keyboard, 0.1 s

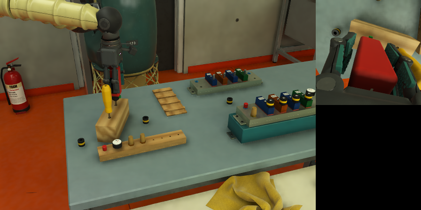R -166 518 999, -1 100 0, -16 0 -99, 55. Base. Camera 677, -1 52 85, 100 2 0

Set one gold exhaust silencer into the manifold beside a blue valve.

> r8
